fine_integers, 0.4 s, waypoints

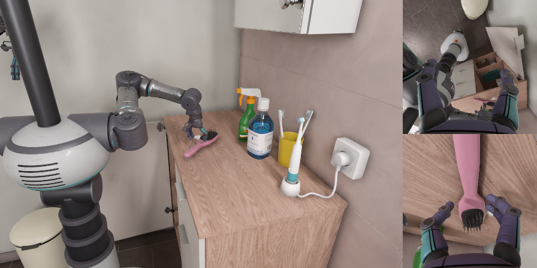R 229 -388 867, 20 -14 -97, 58 81 0, 44, tips 0 -28 96, 8 27 97, -8 27 97. L 261 170 1124, 0 0 -100, 94 -34 0, 83, tips 0 50 96, 8 -49 97, -8 -49 97. Camera -618 -322 1290, 90 -8 -43, -10 -100 -1
22887,-38810,86735,8933,27660,-1097,4405,0,-2802,9641,760,2732,9680,-760,2732,9680,26135,17023,112362,25731,17966,5,8320,0,5004,9598,760,-4932,9672,-760,-4932,9672

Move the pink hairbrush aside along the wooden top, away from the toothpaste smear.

23024,-38828,83227,8931,27666,-1106,4420,0,-2800,9646,760,2734,9683,-760,2734,9683,26143,17011,112364,25736,17963,5,8320,0,5004,9598,760,-4932,9671,-760,-4932,9672
